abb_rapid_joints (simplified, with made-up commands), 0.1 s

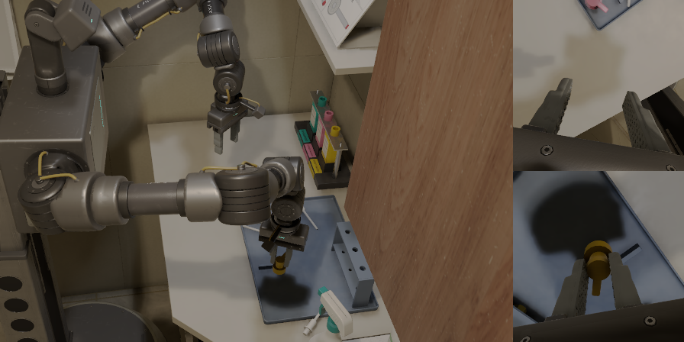R joints 104 15 -125 90 -59 14 96, 560 -160 82, 0 0 -100, -93 35 0, 23. L joints 121 18 -110 119 -67 21 149, 440 121 225, 0 0 -100, -67 -75 0, 54. Torso joints 755. Base. Camera 327 -1199 1327, 11 73 -67, 99 -9 6
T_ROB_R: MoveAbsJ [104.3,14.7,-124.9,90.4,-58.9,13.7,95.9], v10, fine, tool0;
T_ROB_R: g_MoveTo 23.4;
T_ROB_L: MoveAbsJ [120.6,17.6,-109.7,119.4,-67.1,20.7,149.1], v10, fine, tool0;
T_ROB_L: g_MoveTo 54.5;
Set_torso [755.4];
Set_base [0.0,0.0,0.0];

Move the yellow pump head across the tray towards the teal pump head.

T_ROB_R: MoveAbsJ [105.3,8.0,-126.7,90.6,-55.5,14.9,78.0], v300, fine, tool0;
T_ROB_R: g_MoveTo 0.0;
T_ROB_L: MoveAbsJ [120.7,17.6,-109.7,119.4,-67.1,20.7,149.1], v10, fine, tool0;
